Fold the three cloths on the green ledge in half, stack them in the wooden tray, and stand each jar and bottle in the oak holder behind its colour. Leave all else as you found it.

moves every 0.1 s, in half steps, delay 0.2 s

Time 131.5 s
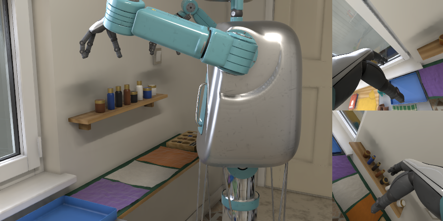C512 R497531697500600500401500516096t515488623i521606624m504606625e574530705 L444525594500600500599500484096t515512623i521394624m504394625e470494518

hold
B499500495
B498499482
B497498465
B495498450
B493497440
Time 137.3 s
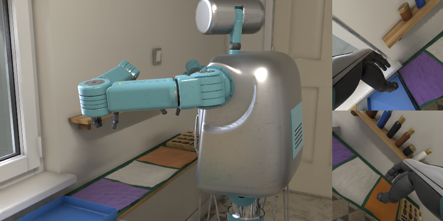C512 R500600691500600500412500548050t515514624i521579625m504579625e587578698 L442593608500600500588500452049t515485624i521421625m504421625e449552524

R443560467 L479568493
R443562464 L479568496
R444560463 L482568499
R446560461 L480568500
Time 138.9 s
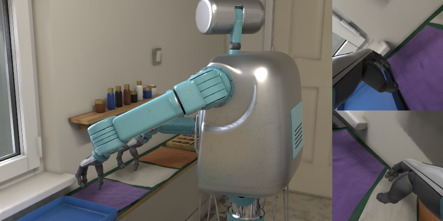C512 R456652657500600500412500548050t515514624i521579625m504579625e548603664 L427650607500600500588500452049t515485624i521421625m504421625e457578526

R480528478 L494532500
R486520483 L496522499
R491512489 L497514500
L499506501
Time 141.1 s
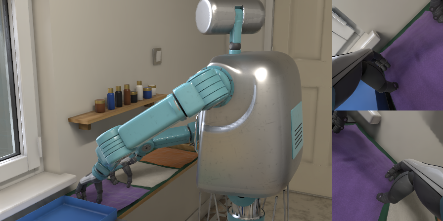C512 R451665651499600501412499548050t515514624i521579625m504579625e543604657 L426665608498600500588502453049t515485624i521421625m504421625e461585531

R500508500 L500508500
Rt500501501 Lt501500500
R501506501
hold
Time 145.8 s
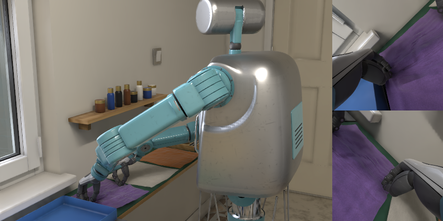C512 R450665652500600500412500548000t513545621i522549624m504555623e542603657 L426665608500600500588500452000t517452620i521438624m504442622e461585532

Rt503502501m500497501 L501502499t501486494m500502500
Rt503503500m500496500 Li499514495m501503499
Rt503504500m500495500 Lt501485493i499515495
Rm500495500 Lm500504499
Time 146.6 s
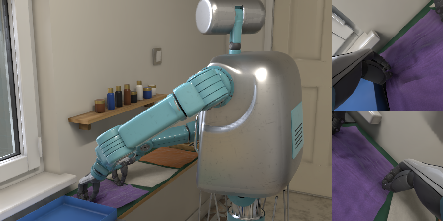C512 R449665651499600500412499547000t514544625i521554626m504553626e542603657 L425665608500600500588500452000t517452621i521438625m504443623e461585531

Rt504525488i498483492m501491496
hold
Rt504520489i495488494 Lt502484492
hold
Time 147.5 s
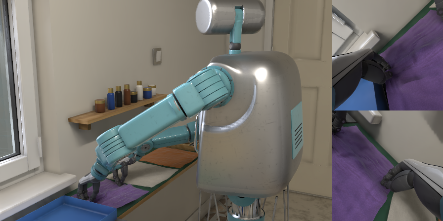C512 R450664651500600500412500547000t515551621i524548623m504550625e542603657 L425665608500600500588500452000t516452621i520438625m504443623e461585531

R501488499
hold
Rt502511494i497494497m500495497
Rt501503498i498498500m500498499
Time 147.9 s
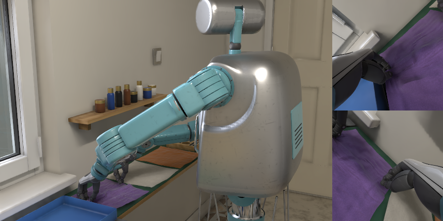C512 R451661651500600500412500547000t514551621i524548623m504550625e543604658 L425665608500600500588500452000t516452621i520438625m504443623e461585531

Rt500499500i499501501m499500500
R501500496499502499500t499486503i500511504m499510503
R504500493t499468504i501531504m498529504
R508500491t498454502i501543502m499538502
R507500493t501463500i501535499m501533499
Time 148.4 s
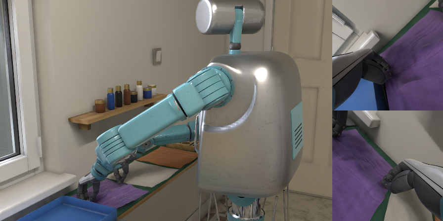C512 R451661650500600499412501548006t513539624i524560628m503560627e543604658 L425665608500600500588500452000t516452621i520438625m504443623e461585531

R504500496t501474498i498518497
Rt502488499i498507498m501509498
hold
Ri499502499m500502499
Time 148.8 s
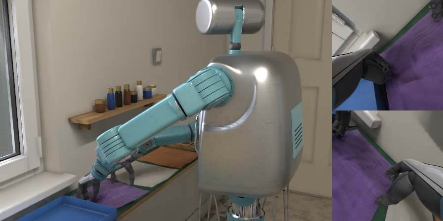C512 R452661649500600499412501548078t514500624i523593627m503593626e544604658 L425665608500600500588500452000t516452621i520438625m504443623e461585531

R500502500
R500508500501500501500t501501500i499500499m501500499
R500516500m501500500
R501518501
R501516501
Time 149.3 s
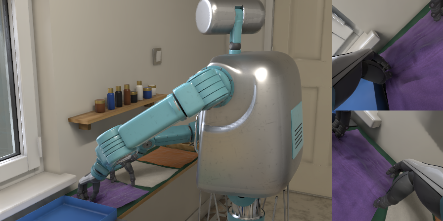C512 R452662649500600500412500548081t515499624i522595626m504594625e544605657 L425665608500600500588500452000t516452621i520438625m504443623e461585531

R500510500501500499500
hold
hold
R501500501
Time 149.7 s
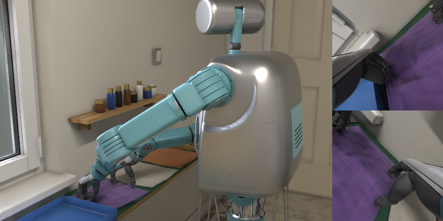C512 R452665649500600500412500548080t515499624i522595625m504595625e544605656 L425665608500600500588500452000t516452621i520438625m504443623e461585531

hold
R500502500
R500504500
R500508500
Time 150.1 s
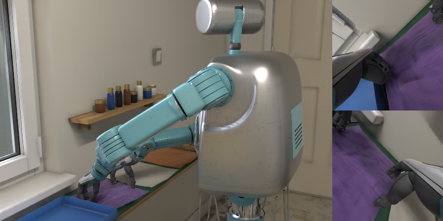C512 R453665649500600500412500548080t515500624i522595625m504595625e544605656 L425665608500600500588500452000t516452621i520438625m504443623e461585531

R500510500
R500510500500500500500
hold
hold
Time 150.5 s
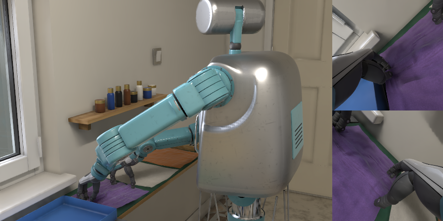C512 R452665649500600501412499548080t515499624i522595625m504594625e544605656 L426665608500600500588500452000t516452621i520438625m504443623e461585531

hold
Rt501501501
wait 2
Rm500502500
Rt501501500
Rt501503500i500496500m500497500
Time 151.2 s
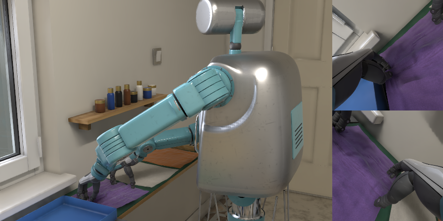C512 R452665649500600501412499548080t515499625i522595625m504594625e544605656 L426665608500600500588500452000t516452621i520438625m504443623e461585531

Rt501508500i500491500m500491500
Rt500512500i500487500m500487500
Ri500488500m500491501
R503510500t500499500i500488500m501502500
Rt501501500i500496500m501500500
Rt501513500i499495499m501495499
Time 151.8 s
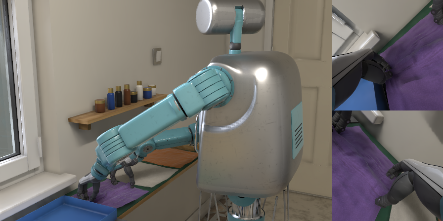C512 R452665649500600501412499548066t514504624i521581625m503588625e544605656 L425665608500600500588500452000t516452621i520438625m504443623e461585531

Rt502524498i499490498m500490499
Rt502532497i499485497m500488499
R501508501t503532496i500486498m500489499
Rt503530495i500488498m500489499
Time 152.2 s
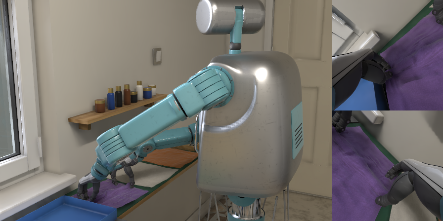C512 R453665649500600500412500548055t514508624i521572624m504583624e544605656 L426665608500600500588500452000t516452621i520438625m504443623e461585531

Rt502524494i500489498m500489499
Ri500490498m500489499
R501506501t500503500i500495500m500491500
R503508500t499497502i500499501
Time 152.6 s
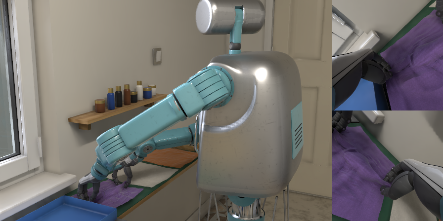C512 R452666649500600501412500548009t517540619i521557622m504571623e544605656 L425665608500600500588500452000t516452621i520438625m504443623e461585531

Rt499494503i500500501m500497501
R503510500t499493503i500500501
Rt499493502i500501501m500498501
Rt499494502
R506512500t499493502i500502501
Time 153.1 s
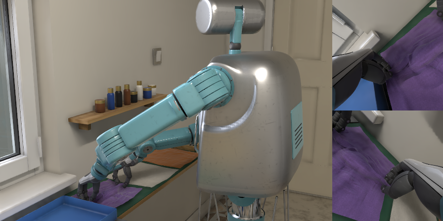C512 R452666649499600501412499548010t516536622i521556624m504565624e544605656 L425665608500600500588500452000t516452621i520438625m504443623e461585531

Rm500499501
Rt499493502i500502501
hold
Rt499496502i500500501m500499501
R506512500t500505499i500495498m500496499
R506510500t501514495i500488496m500492498
Rt502520492i499485494m500490497
R504508501
Rt502518493i499488495m501494498
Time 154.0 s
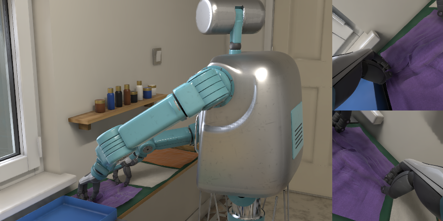C512 R452666649499600501412499548004t516538622i521553623m504561624e544605656 L426665608500600500588500452000t516452621i520438625m504443623e461585531

Rt502518493i499486495m501495499
Rm501495498
Rt502519492i499485494m500494498
Rt503520492i501484493m500494498
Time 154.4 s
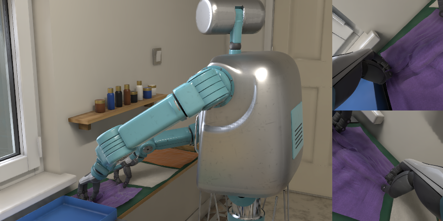C512 R452665649499600500412499548001t515539622i519553624m505556623e544605656 L425665608500600500588500452000t516452621i520438625m504443623e461585531

R504510501
Rt503521491
Ri499484493m500494498
hold
hold
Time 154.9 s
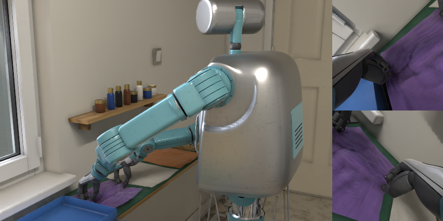C512 R452665649499600501412499548000t516539622i521552624m504555624e544605656 L425665608500600500588500452000t516452621i520438625m504443623e461585531

Rt503522491i500483493
R504508501
R504504501m501494498 L501500499
R504498501t503523490i501482492m501493497 L501494499
R504492501 L503486497
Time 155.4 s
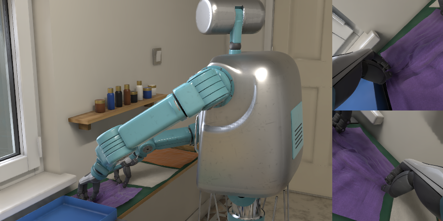C512 R452665649499600501412499548000t515538623i518552625m504554624e544605656 L426665608500600500588500452000t516452621i520438625m504443623e461585531

R503484503 L503480497
R500476503t503524490 L503476497
R499472501 L504474499
R499472501499498499500i499482492 L504472499
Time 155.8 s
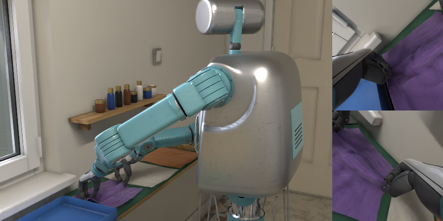C512 R452662649500600501412500548000t515538623i520551625m505554624e544605657 L426661607500600500588500452000t516452621i520438625m504443623e460584529

R499474501m500493497 L503474497
R499476501 L501478499499500499500
R499482501t503525489m500492496 L501484499
R499488501m500492496 L503488500
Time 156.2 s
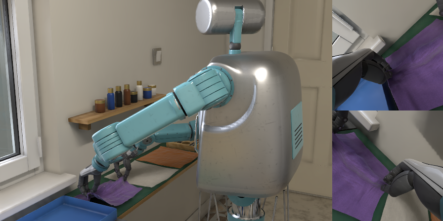C512 R452656649500600500412500547000t516538623i522551625m505554625e544604659 L427656607500600500588500452000t516452621i520438625m504443623e459581527

R500492500 L501492499
R500496500
hold
hold
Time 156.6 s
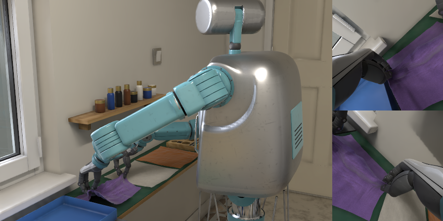C512 R452654650501600500412500547000t516538623i522551625m504554624e544604659 L427654607501600499588499452000t516452621i520438625m504443623e458581526

hold
R500494500 L500494500
R500486500 L500486500
R500478500 L500478500501500501500
R500472500500502500500 L503472500e491484494
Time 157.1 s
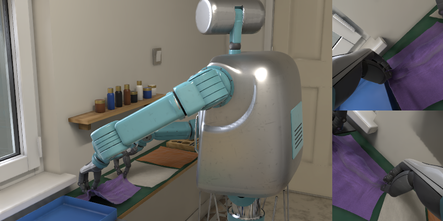C512 R452654650500600500412500547000t516538623i522551625m504554624e544603660 L427653607501600499588499452000t516452621i520438625m504443623e458580526

R500462500 L504464499
R500456500 L504458499
R501454499 L504456499500502500500
R501454499 L506454500
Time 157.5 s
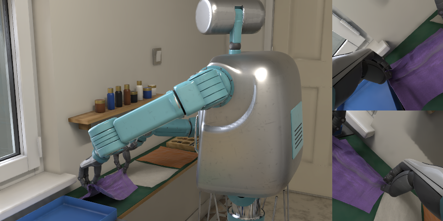C512 R452647650500600500412500548000t516538623i522551625m504554624e543602661 L428646607500600500588500452000t516452621i520438625m504443623e456576524

R504454499e495488514 L508454497500500500500
R508454494e496490516 L511456494
R514458491e500494511 L514458491
R517460491 L518460490
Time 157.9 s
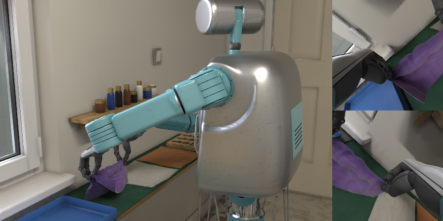C512 R453637649500600500412500548000t516538623i522551625m504554624e542600664 L429636606500600500588501452000t516452621i520438625m504443623e454573522

R517464491 L517464491
R514470491 L514472491
R510478493 L511480494
R507486496 L510488496e496488496
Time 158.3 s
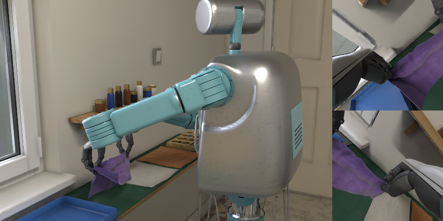C512 R456628647500600500412500548000t516538623i522551625m504554624e542600665 L433628604499600500588501452000t516452621i520438625m504443623e453570519

R504494499 L506494497
hold
L499500499
R500500500
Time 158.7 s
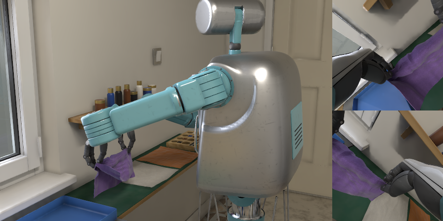C512 R458626647500600500412500548000t516538623i522551625m504554624e542600665 L434626603500600500588500452000t516452621i520438625m504443623e453568518

hold
hold
hold
hold
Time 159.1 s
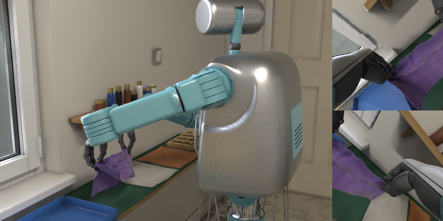C512 R458626647500600500412500548000t516538623i522551625m504554624e542600665 L434626603500600500588500452000t516452621i520438625m504443623e453568518

hold
hold
hold
hold
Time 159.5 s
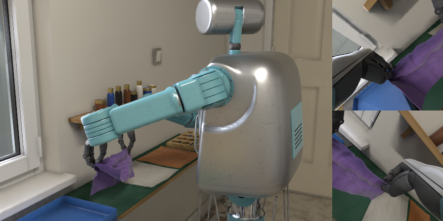C512 R458626647500600500412500548000t516538623i522551625m504554624e542600665 L434626603500600500588500452000t516452621i520438625m504443623e453568518

hold
hold
hold
hold
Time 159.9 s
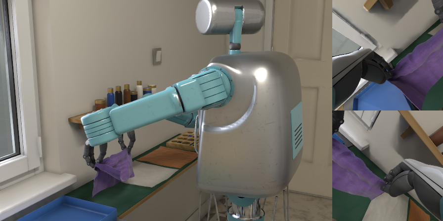C512 R458626647500600500412500548000t516538623i522551625m504554624e542600665 L434626603500600500588500452000t516452621i520438625m504443623e453568518

hold
hold
hold
hold
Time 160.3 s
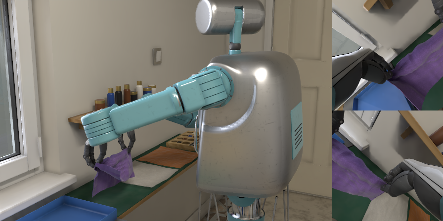C512 R458626647500600500412500548000t516538623i522551625m504554624e542600665 L434626603500600500588500452000t516452621i520438625m504443623e453568518

hold
hold
R506494497497500497500 L504494499499500496500
R511490494494500492500 L510490496496500490500
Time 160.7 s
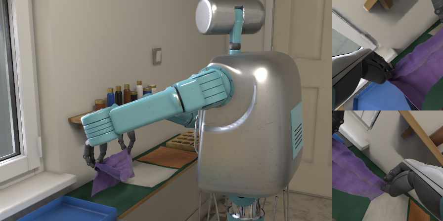C512 R458626647500600500412500548000t516538623i522551625m504554624e542600665 L434626603500600500588500452000t516452621i520438625m504443623e453568518

R513488493494500489500 L511486494494500489500
R511488494494500489500 L511488494494500489500
R511488494494500489500 L511488494493500487500
R511488494496498490500 L511488494493500490500
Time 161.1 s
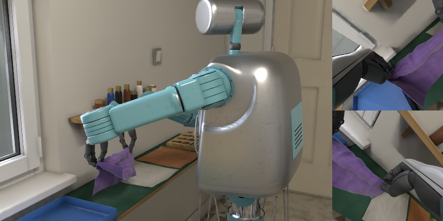C512 R460624645506600497413507548000t516538623i522551625m504554624e541599665 L436624602506600497587493452000t516452621i520438625m504443623e452566518

R507492496497498494500 L507492496496500493500
R503498497497500497500
hold
hold
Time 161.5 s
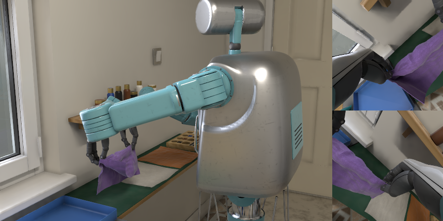C512 R462622644512599494413513547000t516538623i522551625m504554624e540598665 L439622601513599493587486452000t516452621i520438625m504443623e452565519

hold
B500499500
B499496500
B498490500
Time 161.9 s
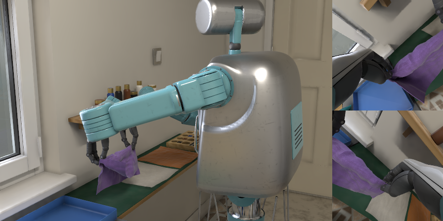C512 R462622644512599493413514547000t516538623i522551625m504554624e540598665 L438622601513599493587486452000t516452621i520438625m504443623e452565519

B497484500
B496479500
B495474500
B494469499
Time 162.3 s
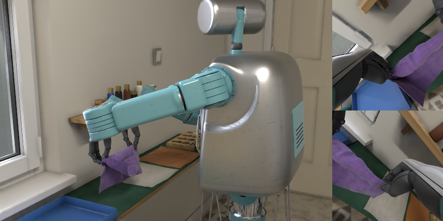C512 R465622648512599493413514547000t516538623i522551625m504554624e544598670 L442622605513599493587486452000t516452621i520438625m504443623e456565524

B493464499
B493459500
B492455500
B491451500
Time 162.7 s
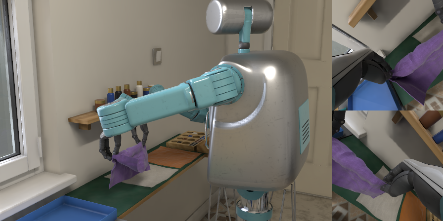C512 R475622660512599493413514547000t516538623i522551625m504554624e554598682 L451622617513599493587486452000t516452621i520438625m504443623e466565537

B490448499
B489444499
B489441499
B489438500
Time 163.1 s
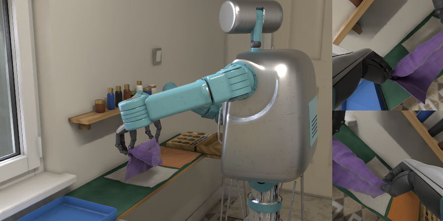C512 R489622678512599493413514548000t516538623i522551625m504554624e569598701 L466622635513599493587486452000t516452621i520438625m504443623e481565555

B488436500
B487433499
B487432499
B487431499
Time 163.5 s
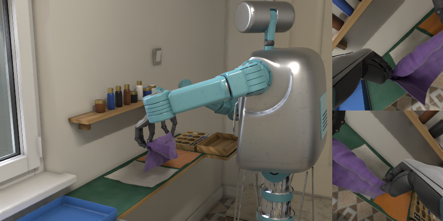C512 R508622700512599493413514548000t516538623i522551625m504554624e588598724 L484622658513599493587486452000t516452621i520438625m504443623e499565578

B487430499
B487429500
B487429500
B487430499
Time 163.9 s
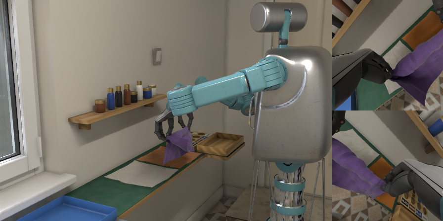C512 R528622726512599493413514548000t516538623i522551625m504554624e608598749 L504622683513599493586486452000t516452621i520438625m504443623e519565604

B487431499
B488433499
B488434499
B488436500
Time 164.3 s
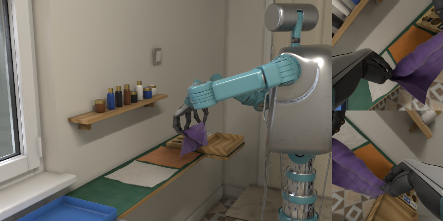C512 R548622751512599493413514548000t516538623i522551625m504554624e628598773 L524622708513599493586486452000t516452621i520438625m504443623e539565628

B488438500
B489441499
B490445499
B490449500
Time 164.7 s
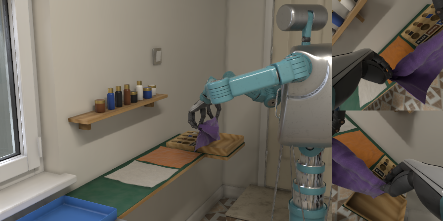C512 R567622773512599493413514548000t516538623i522551625m504554624e647598795 L543622730513599493586486451000t516452621i520438625m504443623e557565651

B491452500
B492456499
B493460499
B493465500
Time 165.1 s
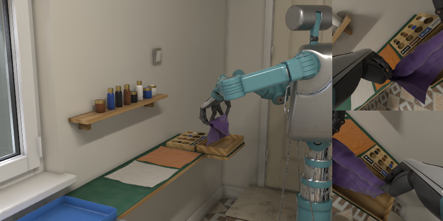C512 R582622791512599493414514548000t516538623i522551625m504554624e661598813 L558622748512599493586486451000t516452621i520438625m504443623e571565668

B494470500
B495476500
B497481500
B498485500
